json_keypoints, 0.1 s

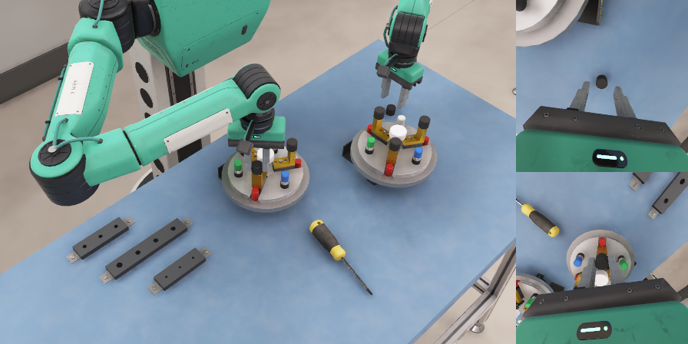R 471 -171 156, 0 0 -100, -71 -71 0, 23. L 456 304 51, 0 -1 -100, -100 0 0, 44. Base. Camera 1135 -741 1116, -50 43 -75, 66 75 0
{"right": {"points": [471.2, -171.0, 275.8, 486.2, -155.8, 155.8, 455.9, -186.3, 155.8]}, "left": {"points": [455.5, 304.9, 171.2, 423.5, 304.2, 51.1, 487.8, 304.2, 51.2]}, "base": [0.0, 0.0, 0.000]}

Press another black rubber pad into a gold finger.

{"right": {"points": [470.9, -172.1, 271.2, 477.9, -165.1, 151.2, 463.8, -179.2, 151.2]}, "left": {"points": [455.3, 305.0, 171.4, 423.4, 304.2, 51.3, 487.7, 304.2, 51.4]}, "base": [0.1, -0.2, 0.000]}
